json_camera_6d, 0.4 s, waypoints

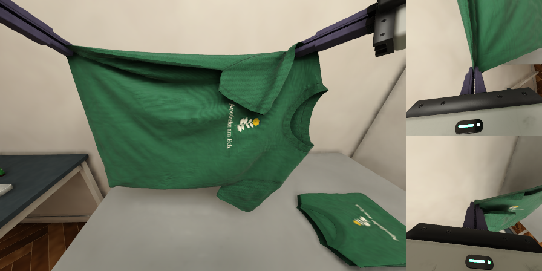R 247 -217 341, -55 -5 83, -16 99 -5, 3. L -336 -212 328, 14 6 99, -11 99 -4, 4. Base. Head 0 27. Camera 1396, 0 -89 -45
{"right": {"position": [0.247, -0.217, 0.341], "rotation": [0.817, 0.164, 0.552, -0.162, 0.985, -0.054], "gripper": 0.003}, "left": {"position": [-0.336, -0.212, 0.328], "rotation": [0.984, 0.103, -0.143, -0.110, 0.993, -0.044], "gripper": 0.004}, "base": [0.000, 0.000, 0.000], "head": [0.000, 0.469]}

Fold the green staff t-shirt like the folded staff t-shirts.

{"right": {"position": [0.247, -0.217, 0.347], "rotation": [0.817, 0.168, 0.551, -0.162, 0.985, -0.059], "gripper": 0.000}, "left": {"position": [-0.336, -0.213, 0.334], "rotation": [0.984, 0.102, -0.143, -0.110, 0.993, -0.049], "gripper": 0.002}, "base": [0.069, 0.000, 0.000], "head": [0.000, 0.472]}
